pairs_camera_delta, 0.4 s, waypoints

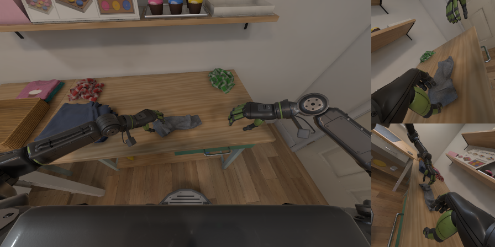R 221 8 518, -29 48 83, -91 -40 -9, 52, tips 15 13 124, 21 80 125, 4 81 126, -12 81 122, -28 82 109. L -139 12 617, 25 36 90, -71 70 -8, 46, tips 15 -16 124, 21 -77 125, 4 -77 125, -13 -78 122, -27 -80 109. Base. Head 0 54. Camera 1419, 0 -58 -81

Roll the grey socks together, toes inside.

R: position x=+0 y=+0 z=+0 grip=-1 thumb thumb_x=+1 thumb_y=+0 thumb_z=+0 index index_x=+0 index_y=+0 index_z=+0 middle middle_x=+0 middle_y=+0 middle_z=+0 ring ring_x=+0 ring_y=+0 ring_z=+0 little little_x=+0 little_y=-1 little_z=+1 | L: position x=+2 y=+13 z=+21 grip=+1 thumb thumb_x=+0 thumb_y=+0 thumb_z=+0 index index_x=+0 index_y=+0 index_z=+0 middle middle_x=+0 middle_y=+0 middle_z=+0 ring ring_x=+0 ring_y=+0 ring_z=+0 little little_x=+0 little_y=+0 little_z=+0 | head pan=+0.1 tilt=+0.0
